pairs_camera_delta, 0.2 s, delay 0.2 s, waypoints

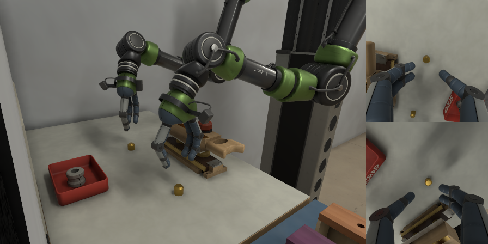R -169 0 755, -1 94 34, 6 -34 94, 48, tips 0 -33 145, 12 32 146, -12 31 146. L -12 79 543, -2 94 34, -74 22 -64, 47, tips 0 33 145, 12 -32 147, -12 -32 146. Base. Camera 1203, 2 -94 -34

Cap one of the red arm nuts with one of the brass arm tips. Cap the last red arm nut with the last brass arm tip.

R: position x=-1 y=+19 z=+7 rotation rx=-0.1 ry=-0.2 rz=+0.4 grip=+1 thumb thumb_x=+0 thumb_y=+0 thumb_z=+0 index index_x=+0 index_y=+0 index_z=+0 middle middle_x=+0 middle_y=+0 middle_z=+0 | L: position x=+0 y=+20 z=+6 rotation rx=-0.3 ry=+0.5 rz=+0.3 thumb thumb_x=+0 thumb_y=+0 thumb_z=+0 index index_x=+0 index_y=+0 index_z=+0 middle middle_x=+0 middle_y=+0 middle_z=+0 | base forward=+0 left=+1 turn_left=+0.0
